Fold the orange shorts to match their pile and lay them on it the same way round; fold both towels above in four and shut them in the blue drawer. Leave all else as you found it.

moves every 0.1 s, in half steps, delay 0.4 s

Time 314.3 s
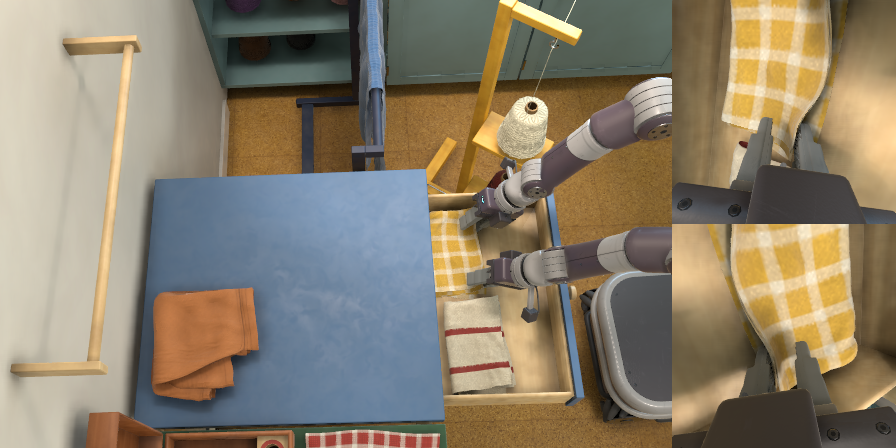C566 R553879421450587495413450496024e624773428 L556879390442580516581558504024e632780365

R504490500 L504490500
R504488500 L506488499
R506484501500500502500 L508484499
R510478501 L512478499
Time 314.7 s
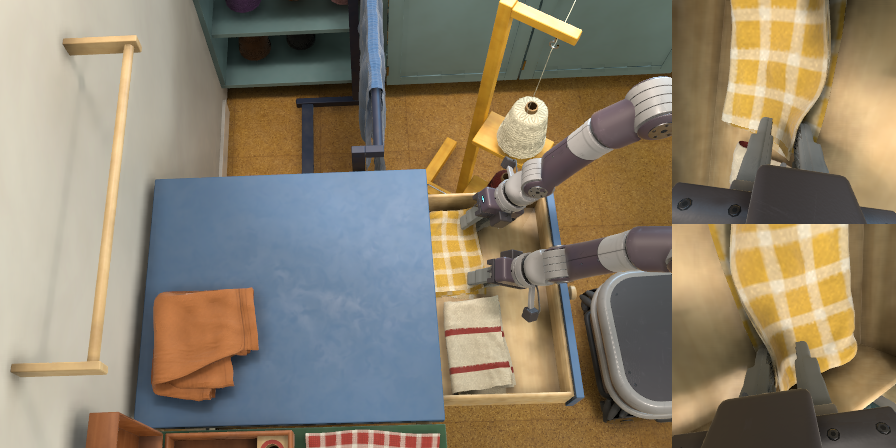C566 R554879421450587495413450496024e624773428 L557879390442580516581558504024e632780365

R514474501 L512474499
R514472501500500502500 L514472499
R514470501500500504500 L514468499500502502500
R514468499501500508500 L514466497501502508500
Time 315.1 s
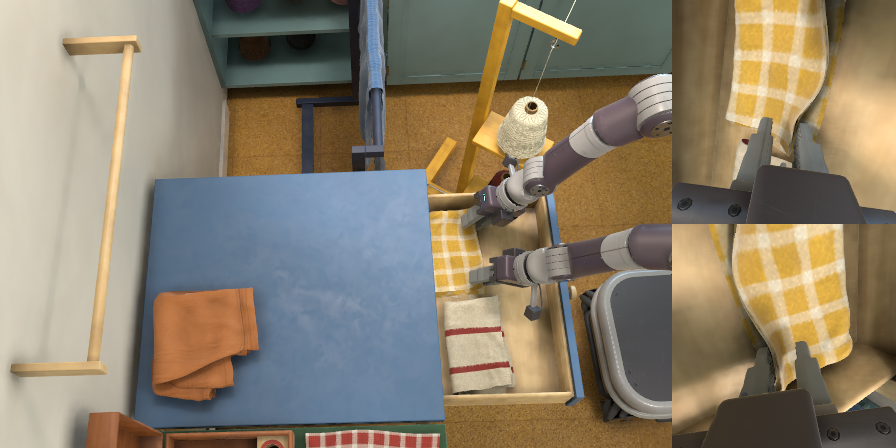C566 R554876421450586496414450496024e625771428 L558877390442580516581558504024e633777366

R514464499499500516500 L512464495501500512500
R516460499500500520500 L514460495499500516500
R518456496498500520500 L513458493499500516500
R520454496500500518500 L515454491499500516500
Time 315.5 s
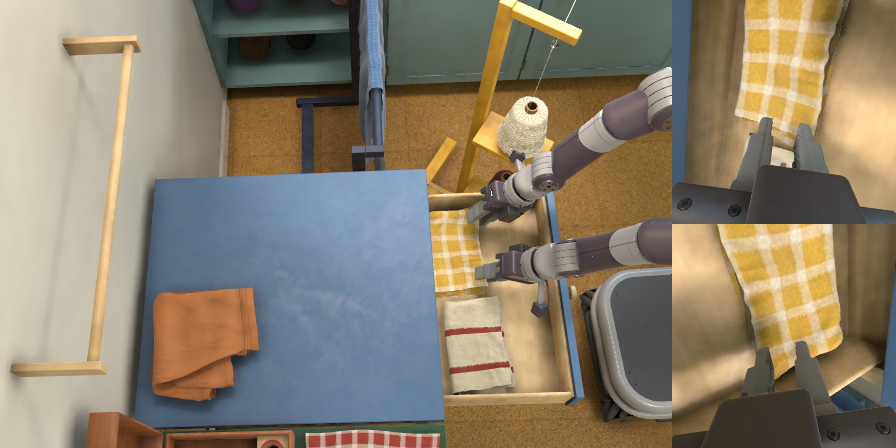C566 R557871422448585496415448496024e627765428 L560871390441579516581559504024e635771365

R522452496500500518500 L517452488499500516500
R524450496500500520500 L519448488499500516500
R522450496500500520500 L517450488499500516500
R514468497 L511468491
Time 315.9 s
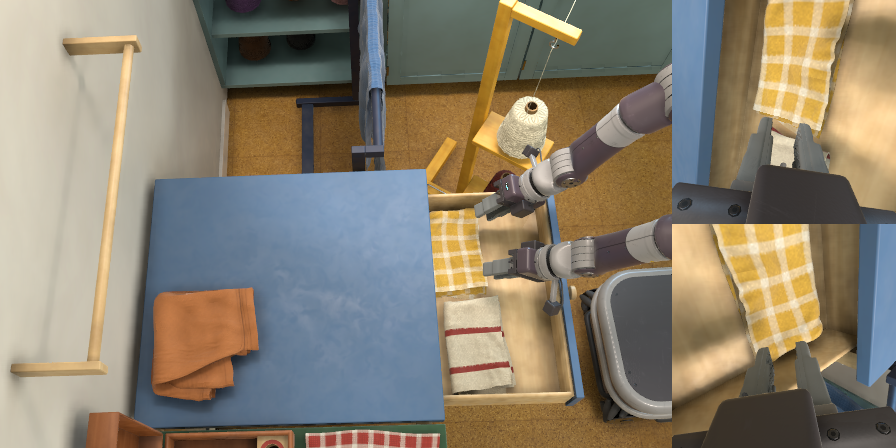C566 R560863421437578495422437496024e633759428 L563863389433573516574567503024e640765365

hold
R500500500500500500500
hold
hold
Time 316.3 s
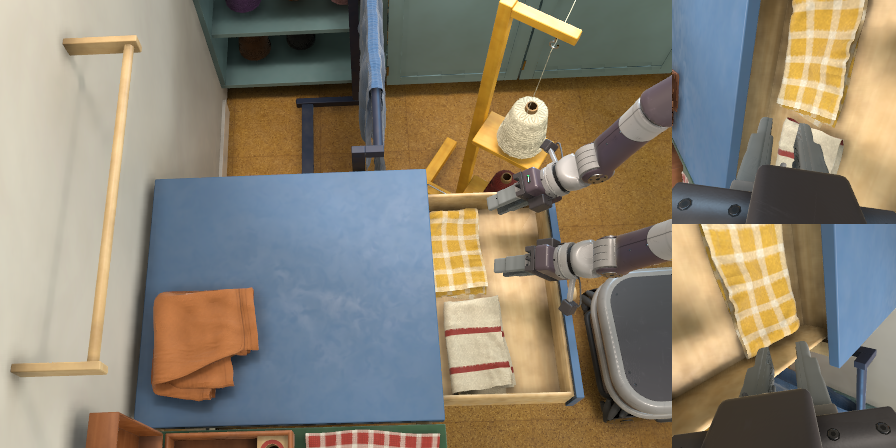C566 R564852421427568495432427497024e638751427 L566852387425564516565576503024e645757363

hold
hold
R525494490496498504495 L504488482500498502540
R548490480495494510500 L507478461498498504540
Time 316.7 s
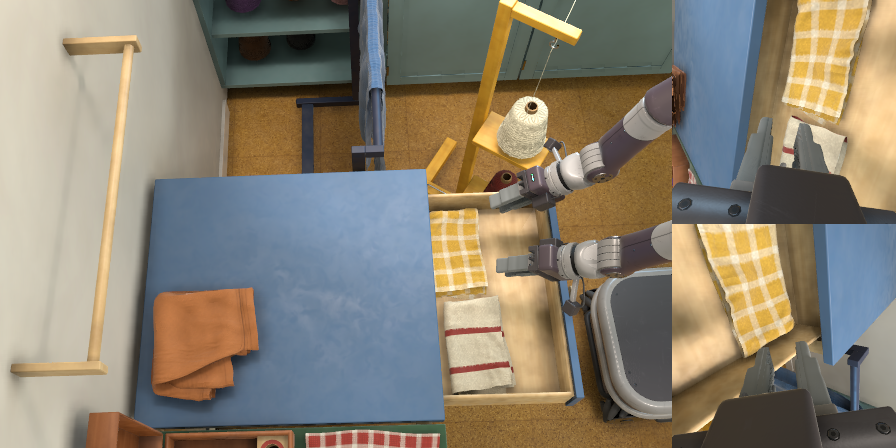C566 R565851420426567495433426497024e639751427 L567851386425564516565576503024e645756363

R558486475495494512495 L512474453498498504540
R558490475495494512500 L512474451498498504537
R554494475495494510496 L510474451
R550496475495492510500 L508474451498498502500
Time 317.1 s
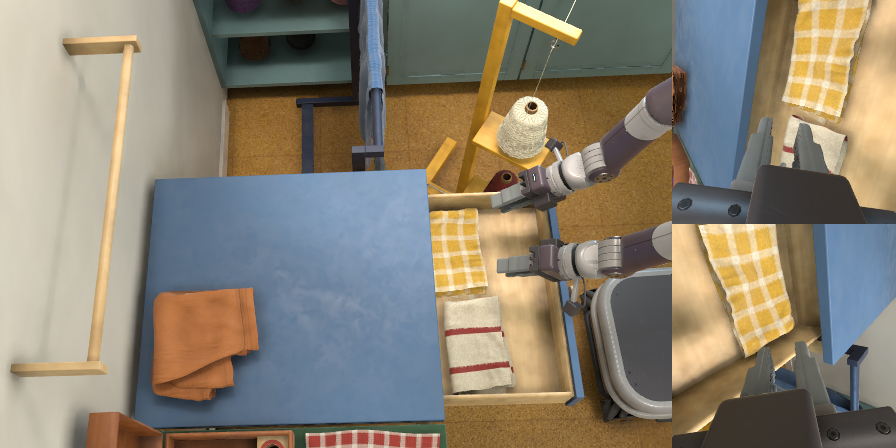C566 R567851420425566494434425497019e640750427 L567851385424563515564576503026e645756362

R548496476495492512497 L509474449498498504500
R546494474495494512500 L511474449498498504500
R548498472495494510497 L513472445498496502500
R548504472495494512500 L513472441498496502500
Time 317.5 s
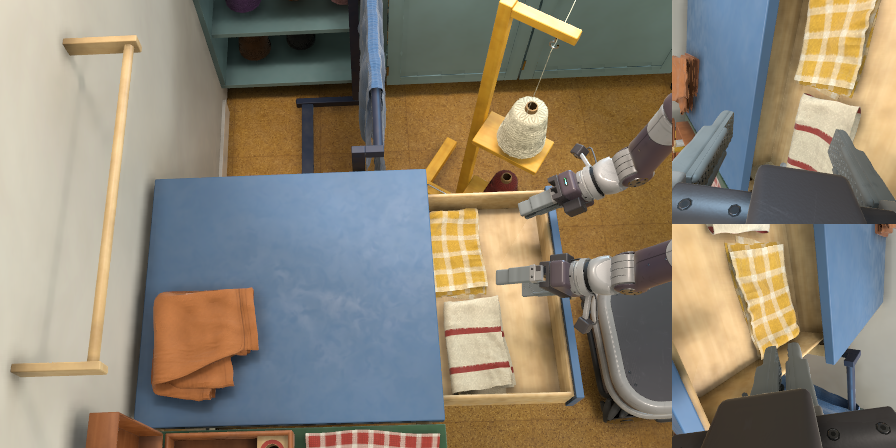C566 R579849415420559488441419497010e644749425 L569845374422561514562578503094e648750356

R547510470497494512500 L513472439498496502500
R547514470497494512500 L513470439496496502500
R543518468497494512500 L513470439
R539520470497494512500 L513472441498498502500
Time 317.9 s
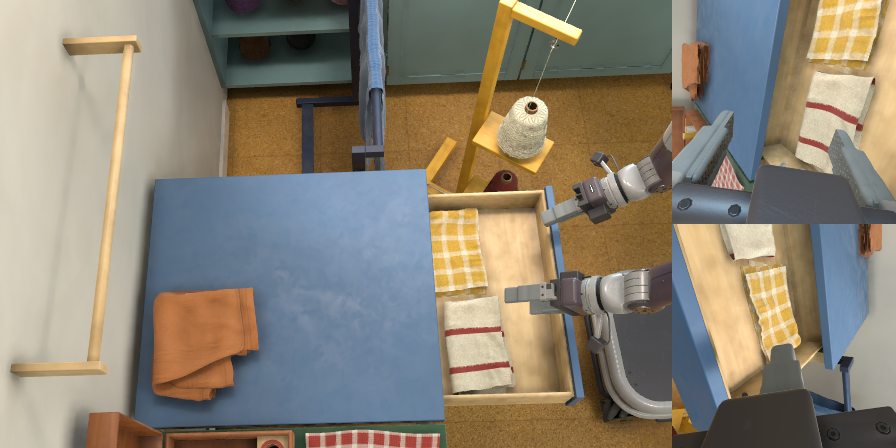C566 R589849409416552482448415497000e647751422 L571840363421560512560580503094e651746350

R530522475497494512500 L511474445498496504500
R520522480497494510500 L512476451
R511522487497496508500 L510478459498498502500
R507524489499498506500 L511480463498498500500
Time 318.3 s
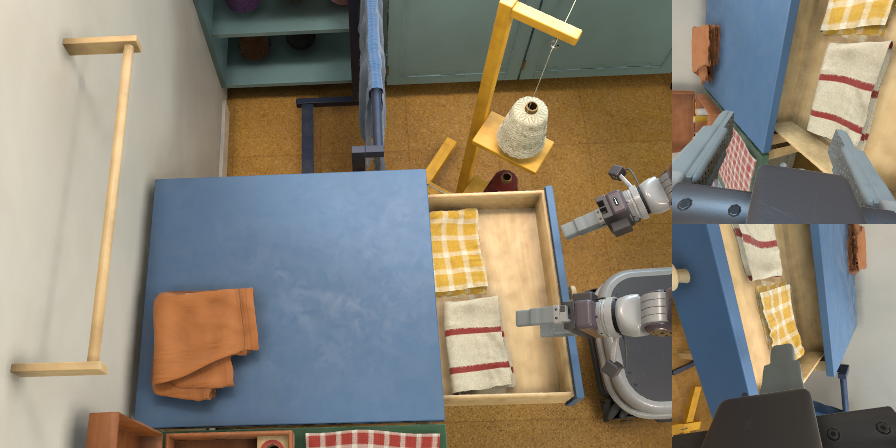C566 R599852402413543477456410498000e647758414 L574834350420559509559581503094e655740343

R503526492499500506500 L509480465498498500500
R503526492 L509482467498498500500
R503528492500498504500 L507482469498498502500
R503530492500498504500 L507484471498498502500
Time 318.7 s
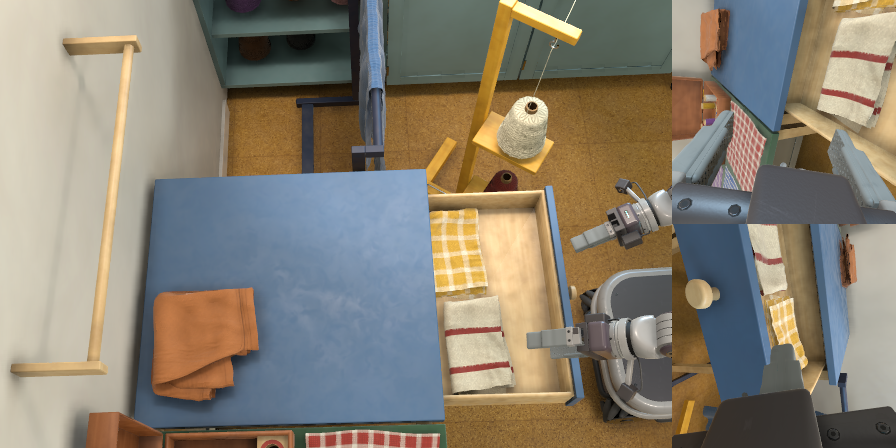C566 R603857398411536473463407498000e647768409 L576829339418557507557582503094e659737337

R501530494498500504500 L508486475
R502532496498500504500 L508486477498498500500
R504534498500498504500 L506486481
R504532500500498504500 L505488486498498502500
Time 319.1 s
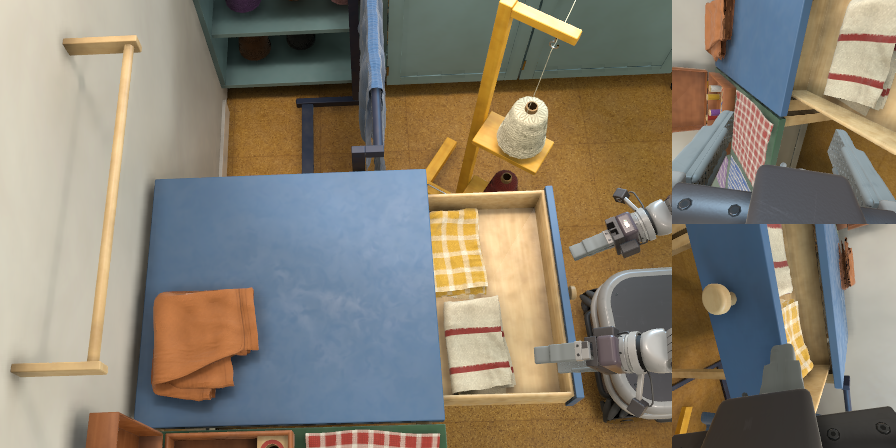C566 R604863396410533472466406498000e647777406 L578825332418557505557582503094e662734334

R502520502 L503492492
hold
hold
hold
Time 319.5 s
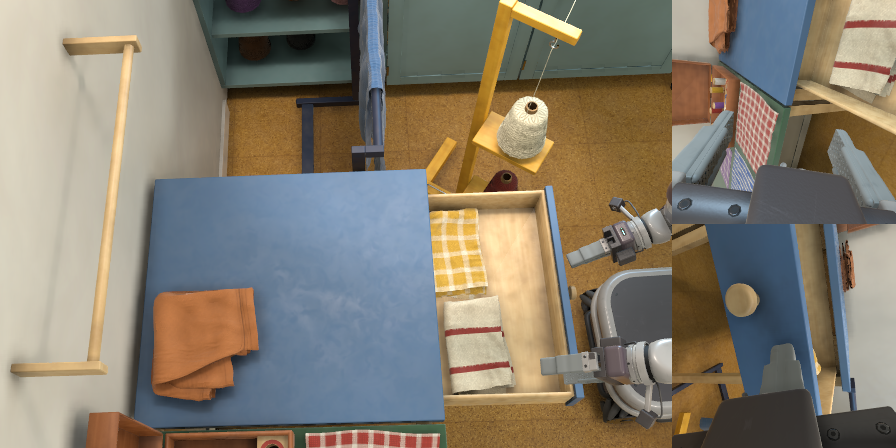C566 R604870394409530472469405499000e647786404 L579823326418556504557582502094e664733332

hold
hold
L502498504
hold
hold
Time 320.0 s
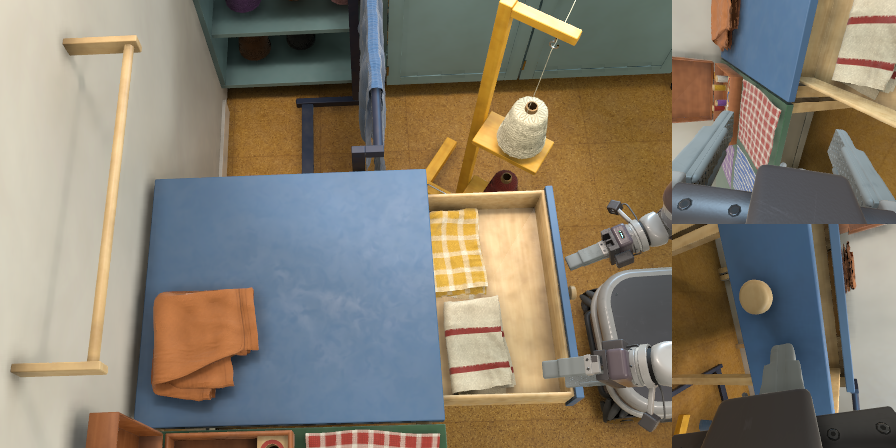C566 R604873395409529471470404499000e646790404 L579822325417556503556583502094e665732332

hold
R498498500
R494498501
R490498501
R488498501
R486498499
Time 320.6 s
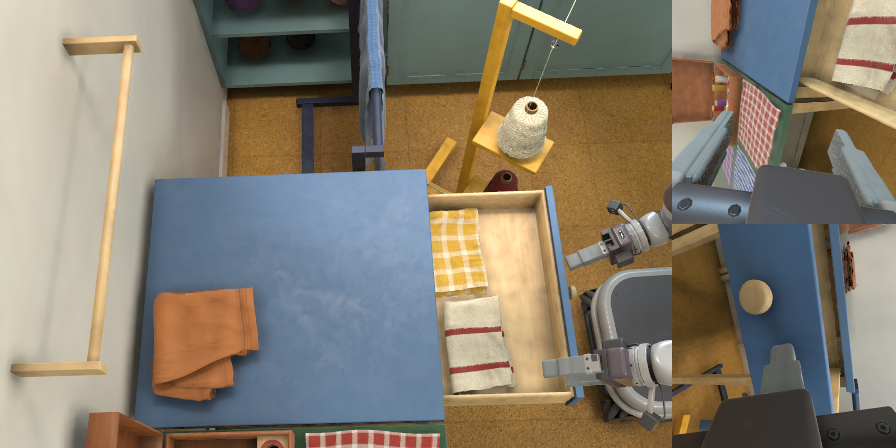C566 R604873395409529471470404499000e646789404 L579822326417556503556583502094e665732332

R484498499
R478498500
R466500499500502502500
R458500500
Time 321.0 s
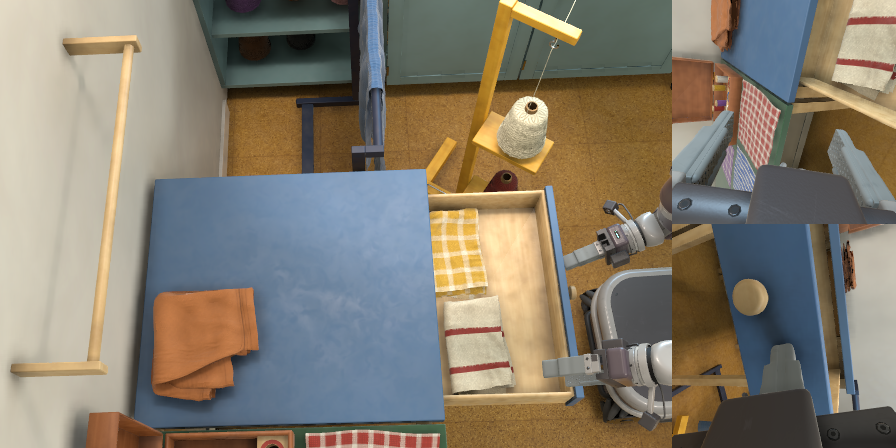C566 R601873394409529471470404499000e645789405 L579822326417556503556583502094e665732332

R454500498
R452500498
R448500499
R444500497
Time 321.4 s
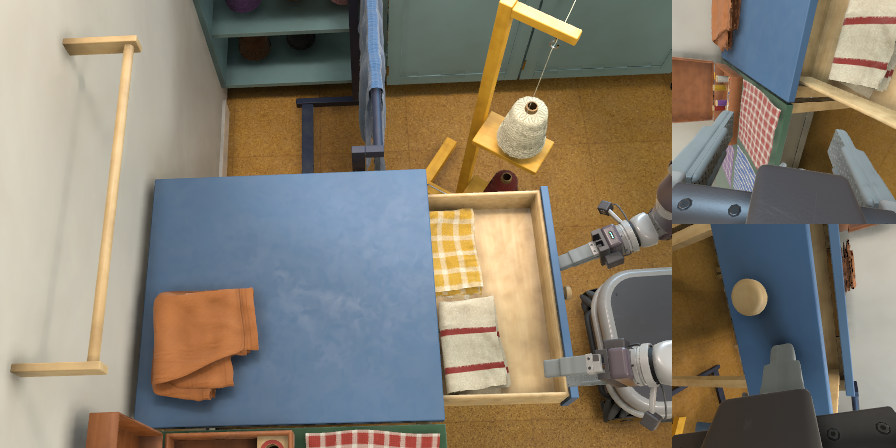C566 R598873394408528472471404498000e644789406 L580822326417556503556583502094e665732332

R440500497500502502500
R440502497
R440502497
R442502497
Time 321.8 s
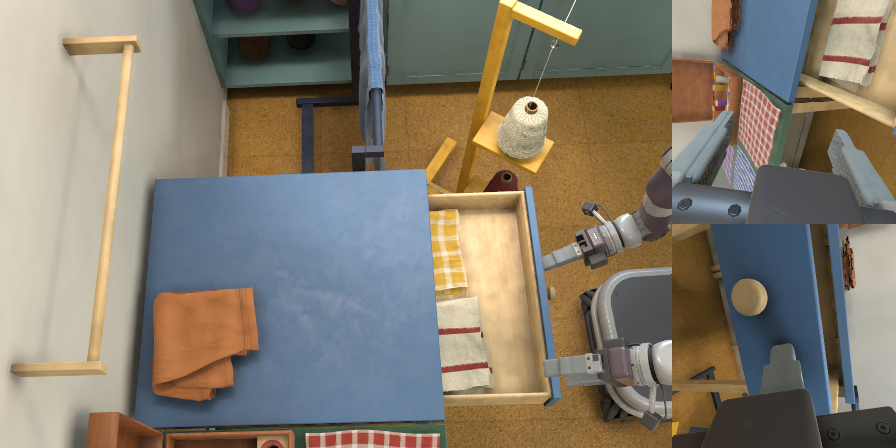C566 R589873394408528472471404498000e641788409 L580822326417556503556583502094e665732332

R442502497
R443502495
R445502495498500500500
R445504495
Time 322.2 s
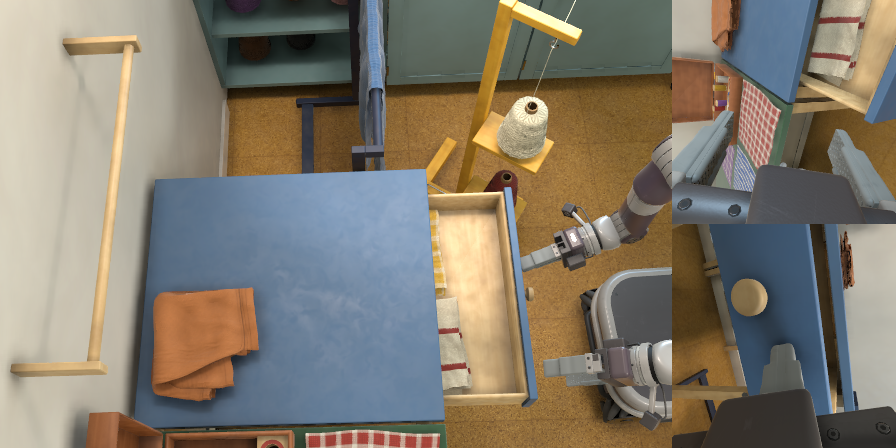C566 R578873394408527473472404498000e638789411 L580822326417556503556583502094e665732332

R445504495500500500500
R445504495
R445504495
R445504495
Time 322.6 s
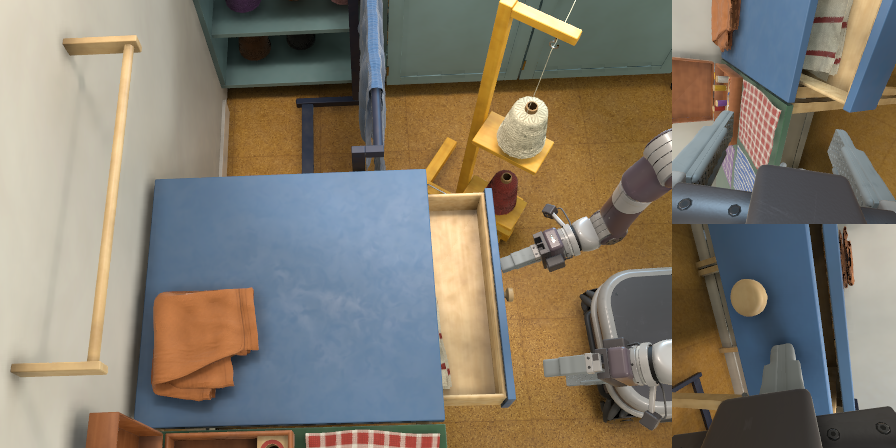C566 R567873394407526474473404499000e635790413 L580822326417556503556583502094e665732332

R445504495
R445504495500500500500
R445506495
R447506495
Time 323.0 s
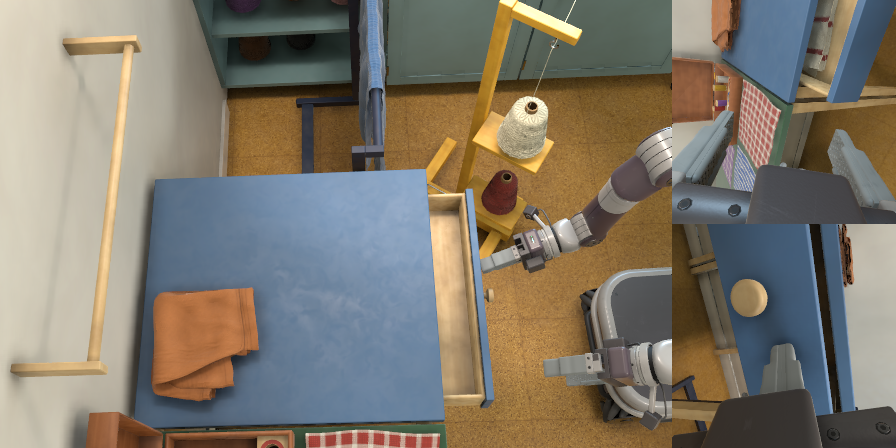C566 R557873394407526474473404499000e632793415 L580822326417556503556583502094e665732332

R451506494
R457506494
R459506494
R463504493
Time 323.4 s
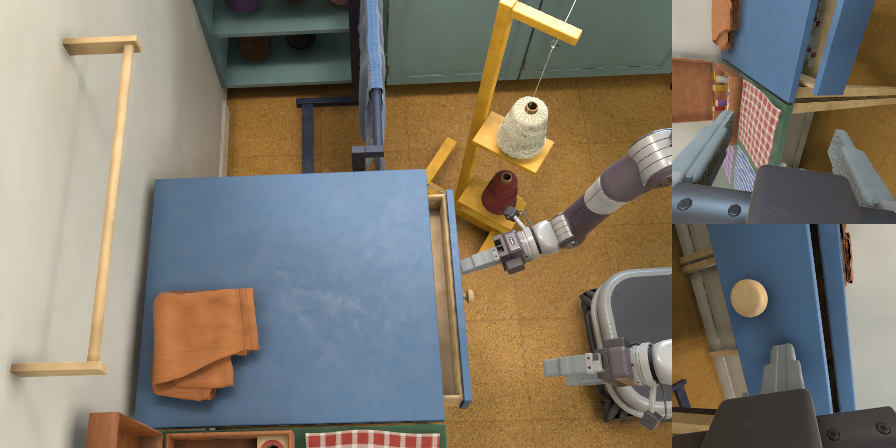C566 R546873393406525475474403499000e630797416 L580822326417556503556583502094e665732332

R467504495500500500500
R473504494
R475504494
R475504494
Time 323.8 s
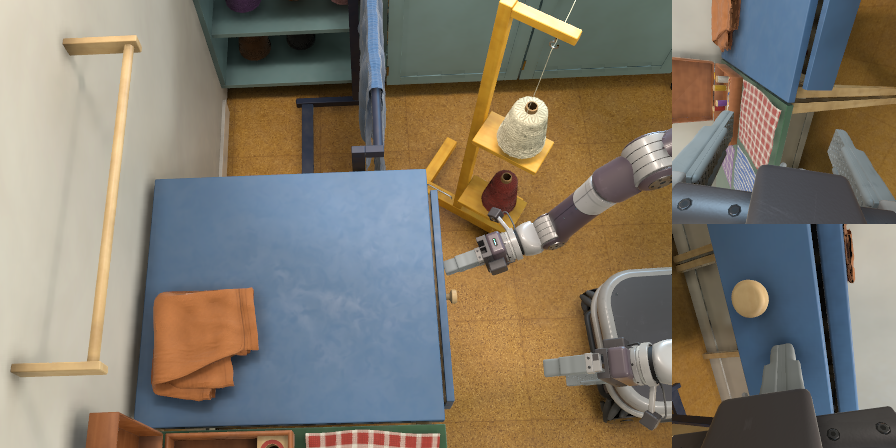C566 R538873393406525475474403499000e628800417 L580822326417556503556583502094e665732332

R475504494
R477504494
R479504494
R481504494
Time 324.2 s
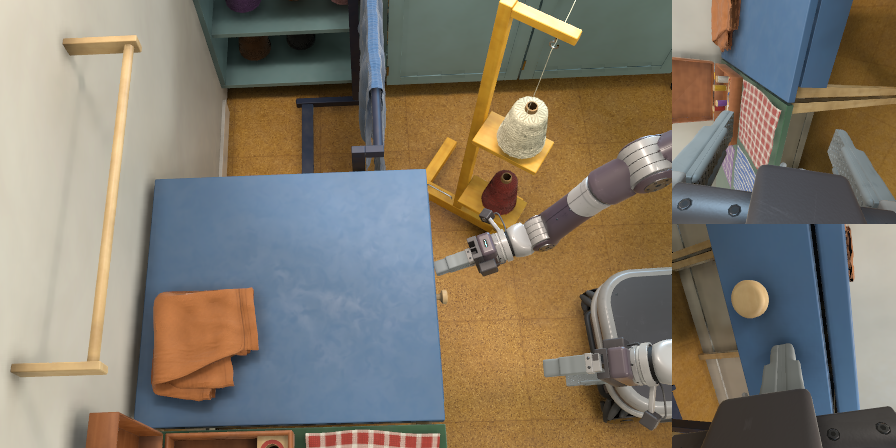C566 R533873393406524476475403499000e628804417 L580822326417556503556583502094e665732332

R481504494
R483504493
R487504493
R490504495
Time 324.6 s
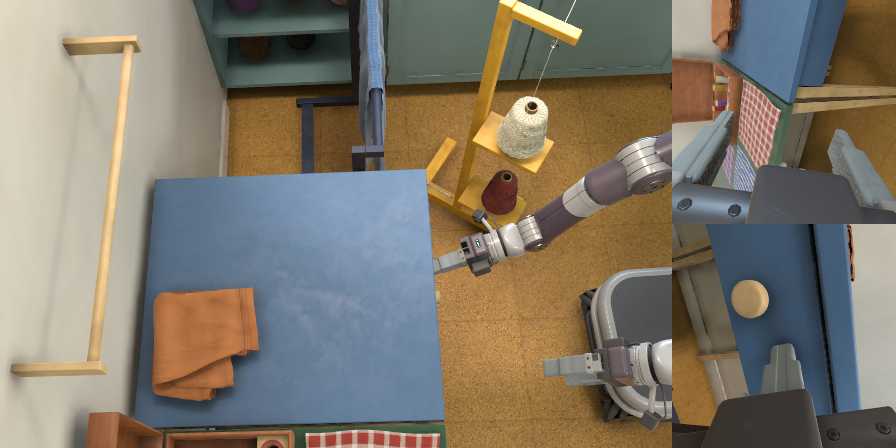C566 R529873393406524476475403499000e627806417 L580822326417556503556583502094e665732332

hold
R488504495
hold
hold
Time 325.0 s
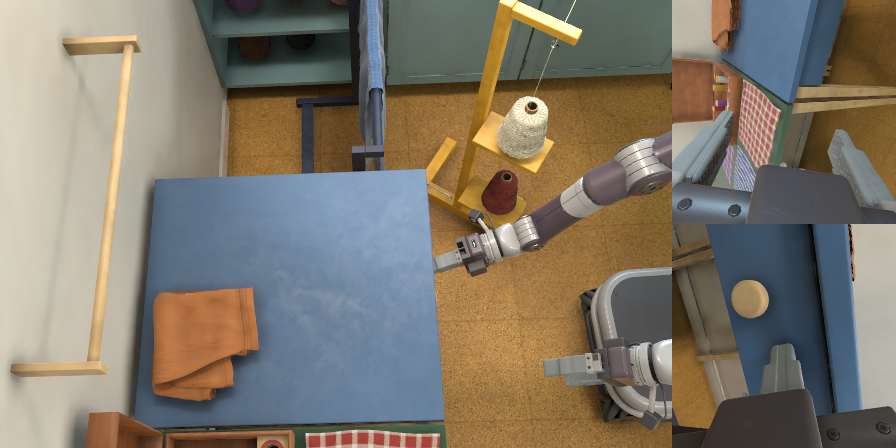C566 R528873393406524476475403499000e627808417 L580822326417556503556583502094e665732332

R508500499500498496500
R527496506499498494500
R543490510
R549484514502500496500 L506496501
R549484514
R547486514500502496500
